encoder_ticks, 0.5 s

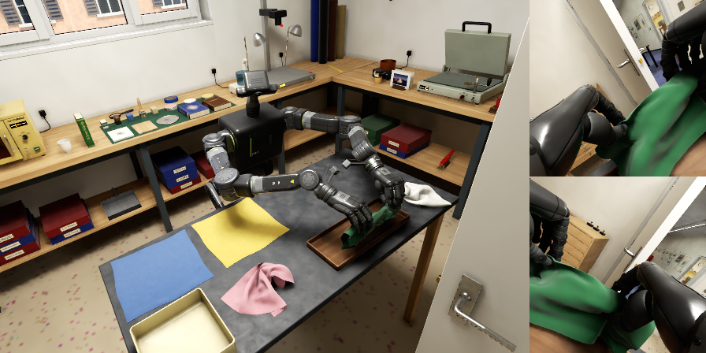R joints 99 22 -77 64 46 -42 46, 793 -86 122, 48 19 -86, 85 13 50, 27, tips 13 20 124, 24 62 127, 3 62 127, -13 51 122, -28 53 109. L joints 103 19 -86 63 47 -40 54, 791 55 120, 48 -19 -86, -85 14 -51, 0, tips 17 -37 124, 20 -52 126, 5 -50 126, -13 -47 122, -27 -49 110. Torso joints 175. Base. Camera 1252 -754 823, -70 46 -54, 59 80 -8
3172,2301,1177,2771,2569,1571,2572,27,13,20,124,24,62,127,3,62,127,-13,51,122,-28,53,109,3221,2269,1075,2759,2578,1597,2660,0,17,-37,124,20,-52,126,5,-50,126,-13,-47,122,-27,-49,110,175,0,0,2048

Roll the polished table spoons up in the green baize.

3062,2331,1240,2860,2181,1666,2783,12,17,47,117,20,43,121,4,52,123,-12,51,121,-28,53,109,3119,2302,1135,2847,2148,1653,2901,0,18,-59,116,20,-38,120,5,-42,122,-13,-47,122,-27,-49,110,176,0,0,2048
